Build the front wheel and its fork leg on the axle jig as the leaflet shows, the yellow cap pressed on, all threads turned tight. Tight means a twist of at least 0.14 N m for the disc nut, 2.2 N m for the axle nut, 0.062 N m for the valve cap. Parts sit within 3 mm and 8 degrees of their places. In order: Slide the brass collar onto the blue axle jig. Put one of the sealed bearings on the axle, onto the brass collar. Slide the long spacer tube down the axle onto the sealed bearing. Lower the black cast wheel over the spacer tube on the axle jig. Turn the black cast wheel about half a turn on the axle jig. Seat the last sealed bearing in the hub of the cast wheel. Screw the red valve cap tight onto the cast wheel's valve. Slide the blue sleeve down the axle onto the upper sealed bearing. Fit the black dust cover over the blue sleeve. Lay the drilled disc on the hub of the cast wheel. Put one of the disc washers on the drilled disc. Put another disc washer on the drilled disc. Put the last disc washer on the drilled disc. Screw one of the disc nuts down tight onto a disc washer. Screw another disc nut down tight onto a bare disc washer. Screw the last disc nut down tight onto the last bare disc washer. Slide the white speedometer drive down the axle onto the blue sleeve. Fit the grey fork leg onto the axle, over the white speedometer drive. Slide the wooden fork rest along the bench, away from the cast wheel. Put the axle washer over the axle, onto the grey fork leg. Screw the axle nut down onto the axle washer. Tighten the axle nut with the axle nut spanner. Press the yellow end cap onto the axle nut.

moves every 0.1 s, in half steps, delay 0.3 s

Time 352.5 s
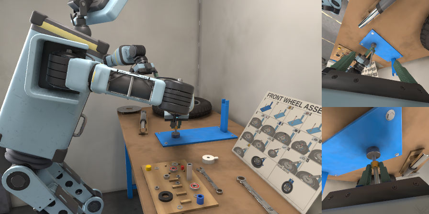C514 R516599530500579561400500500023e510537421 L487551560536586463572500570110e407523627

hold
hold
R499502498498500501511
hold
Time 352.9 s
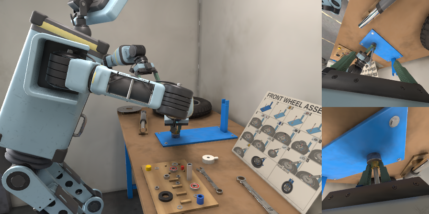C514 R516603530500579561400500500023e510540422 L487550560536585463572500570110e407523627

hold
hold
hold
hold
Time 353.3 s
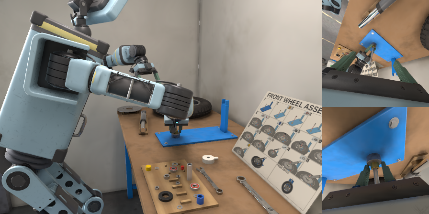C514 R515603530500580561400500500034e510540422 L487551560536586463572500570110e407523627

R501492493
R500480479
R501466463
R499456451
R500450445500502500500e500464441
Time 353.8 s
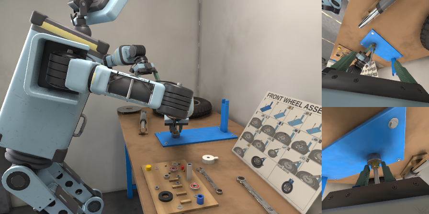C514 R516602529500580561400500500034e510539421 L487551560536585463572500570110e407523627

R501450443500504500500e497464438
R503462433500506500500e488474431
R504480423500510500503e481484422
R507492410500516500500e473488415
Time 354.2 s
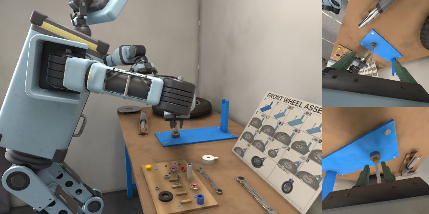C514 R516592518501580561400500501034e510534410 L487550560536585463572500570110e407523627

R507500403500518500500e464492411
R511500401500516500500e456490410
R510504400501516502500e449490414
R508502400500518500500e444488416
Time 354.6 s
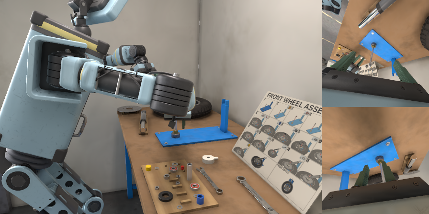C514 R517588500507579560401500511037e506529393 L487551560536585463572500570110e407523627

R508502400500518500500
R508504400500518500500
R510502400500518500503
R510500400498518501500
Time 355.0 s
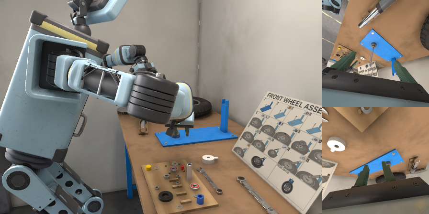C514 R520588478515579559403500524037e495527374 L487550560536585463572500570110e407523627

R509502398498518501500
R507502399500518500500
R510502400500518500500
R510502400500518500500
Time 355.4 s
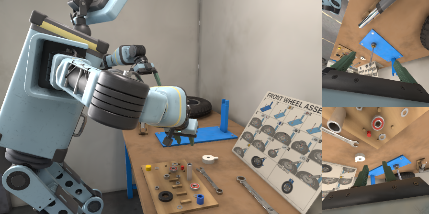C514 R522588455523579557407500537040e480524358 L487551560536585463572500570110e407523627

R508504400499518498500
R507516410499516498503
R506532426500512500500
R505552450500508500500
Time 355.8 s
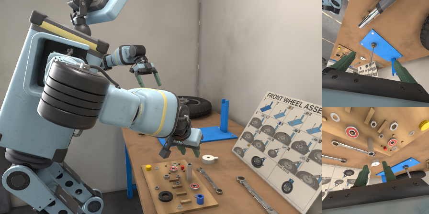C514 R524589433531579553413500550040e463519348 L487551560536585463572500570110e407523627

R503564471498506501500
R502552487
R502532495
R499514498
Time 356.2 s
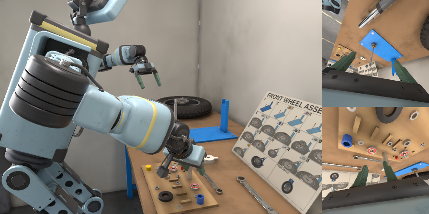C514 R525598419535579550418500557043e455517345 L487550560536585463572500570110e407523627

hold
hold
R500500500
hold
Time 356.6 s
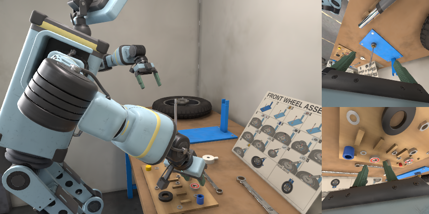C514 R525604418535579550418500558043e458519346 L487550560536586463572500570110e407523627

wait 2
R501506502502498499500
R503512505503498501500
R502518504
R501520502
R501516502
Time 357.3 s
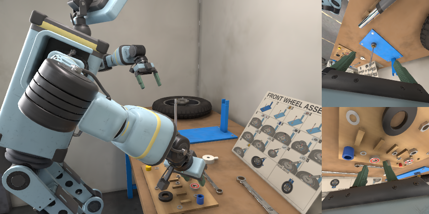C514 R526605418535579551418500557043e458519346 L487550560536585463572500570110e407523627

R500510500
hold
R500502500
R500500500501500502496
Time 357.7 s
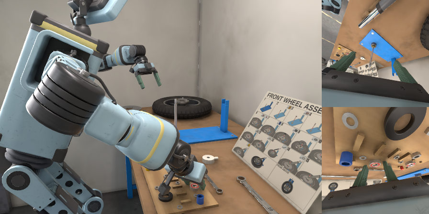C514 R526608419535579551418499557043e460521347 L487551560536586463572500570110e407523627

hold
R500500500500498500496
hold
R500500500500500500496
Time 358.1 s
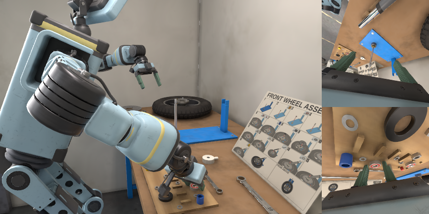C514 R526609419534579551418498557039e461521347 L487551560536585463572500570110e407523627

hold
R500500500500500500496
hold
hold
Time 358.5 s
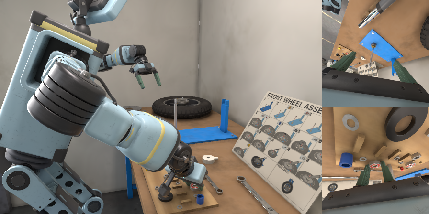C514 R526609419534579551418498557031e461521347 L487551560536585463572500570110e407523627

hold
R500496500
R501490502
R499472503
R499454507
R502434517
R504422532
R505426552
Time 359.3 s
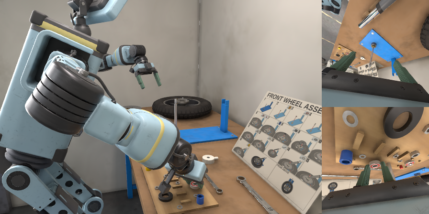C514 R526606419534579551417498556031e460520346 L487551560536586463572500570110e407523627

R506438571
R507452589502500499500
R505462599e568512530
R503464603e578506540
